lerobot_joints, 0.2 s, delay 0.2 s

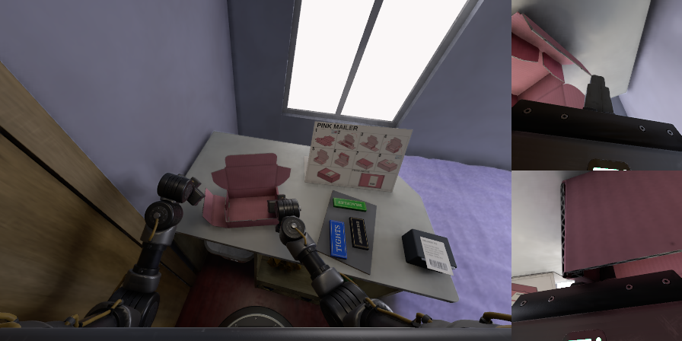R joints 13 -4 -27 79 22 -55 2, 591 -99 28, 62 4 -79, -6 100 0, 10. L joints 12 7 -11 110 -5 -88 -25, 563 235 162, 54 4 -84, 55 74 39, 0. Torso joints 906. Base. Head 0 49. Camera 125 0 780, 66 0 -75, 0 -100 0
{"right_j1.pos": 12.6, "right_j2.pos": -3.9, "right_j3.pos": -27.0, "right_j4.pos": 79.0, "right_j5.pos": 21.9, "right_j6.pos": -54.6, "right_j7.pos": 2.4, "right_grip.pos": 9, "left_j1.pos": 11.8, "left_j2.pos": 6.5, "left_j3.pos": -10.6, "left_j4.pos": 109.8, "left_j5.pos": -5.1, "left_j6.pos": -88.4, "left_j7.pos": -25.0, "left_grip.pos": 0, "t1.pos": 906.5, "forward.pos": 0.0, "left.pos": 0.0, "turn_left.pos": 0.0, "pan.pos": 0.0, "tilt.pos": 48.8}

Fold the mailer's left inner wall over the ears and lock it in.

{"right_j1.pos": 12.6, "right_j2.pos": -4.2, "right_j3.pos": -26.8, "right_j4.pos": 77.3, "right_j5.pos": 21.9, "right_j6.pos": -53.1, "right_j7.pos": 3.0, "right_grip.pos": 6, "left_j1.pos": 8.3, "left_j2.pos": 5.3, "left_j3.pos": -5.4, "left_j4.pos": 104.9, "left_j5.pos": 1.5, "left_j6.pos": -77.9, "left_j7.pos": -18.5, "left_grip.pos": 0, "t1.pos": 905.9, "forward.pos": 0.0, "left.pos": 0.0, "turn_left.pos": 0.0, "pan.pos": 0.2, "tilt.pos": 48.7}
